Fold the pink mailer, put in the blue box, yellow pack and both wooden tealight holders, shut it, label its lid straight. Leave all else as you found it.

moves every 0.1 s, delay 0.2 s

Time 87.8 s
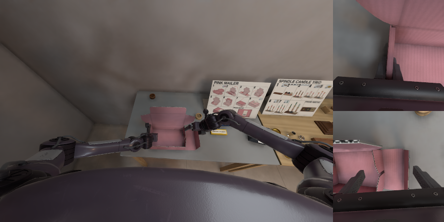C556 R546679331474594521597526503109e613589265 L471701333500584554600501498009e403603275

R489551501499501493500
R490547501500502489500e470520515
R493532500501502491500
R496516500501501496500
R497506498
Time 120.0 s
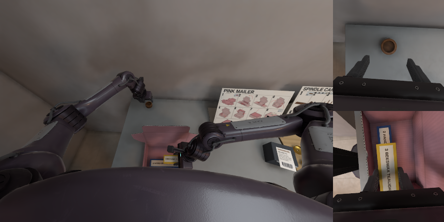C556 R509658279467594501502500600040e606569288 L463658379503594534600500490085e412586298

hold
hold
hold
hold
hold
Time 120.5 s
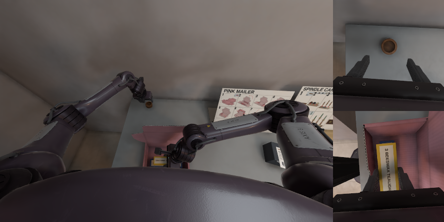C556 R498661278466594500501500600040e593575295 L463658379503594534599500490085e412586298

R500500500
R501501500
R502500499
hold
hold
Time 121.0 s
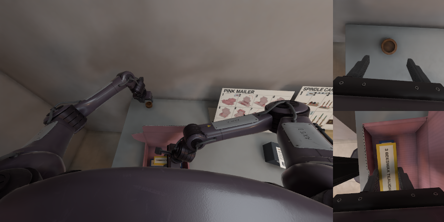C556 R499661279466594500501500600040e593575295 L463659379503594534599500490085e413586298

hold
R500512499 L500514505
R500525499 L501529511
R501529499 L502534513
R501526499 L502533514
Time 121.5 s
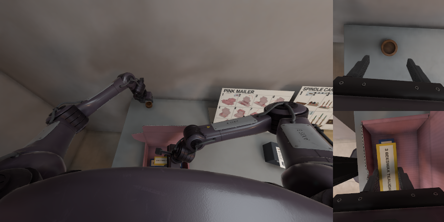C556 R499665279466594500501500600040e593576295 L463663381503594534599500490085e414586298

R501520498 L502534512
R500513498 L502532510
R500506498 L501524507
R500502499 L500514504
L500505501
